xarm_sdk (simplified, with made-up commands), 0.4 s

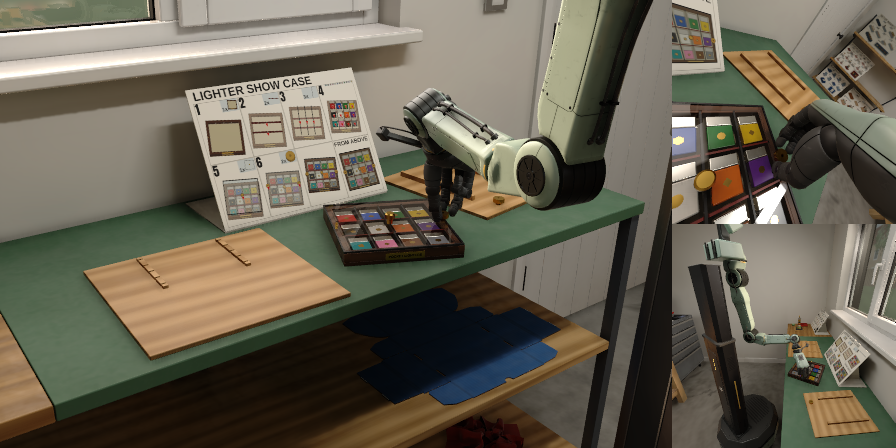R 232 -456 51, 0 1 -100, -51 -86 0, 23, tips 18 35 148, 30 78 149, 7 77 148, -13 52 68. Base. Camera 339 965 629, 7 -91 -40, -100 -8 1
arm.set_servo_cartesian([231.7, -455.8, 51.1, -179.8, 0.2, -30.4])
arm.set_gripper_position(173)
arm.move_thumb(18.5, 35.3, 147.5)
arm.move_index(30.5, 78.2, 149.5)
arm.move_middle(6.7, 77.4, 148.5)
arm.move_ring(-13.5, 52.2, 67.7)
base.move(0.0, 0.0, 0.0)

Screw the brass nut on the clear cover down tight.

arm.set_servo_cartesian([232.2, -454.7, 49.9, -179.9, 0.1, -29.8])
arm.set_gripper_position(194)
arm.move_thumb(19.0, 34.0, 148.1)
arm.move_index(30.5, 78.7, 150.0)
arm.move_middle(7.7, 78.0, 149.6)
arm.move_ring(-13.4, 49.6, 77.2)
base.move(0.1, 0.1, 0.0)
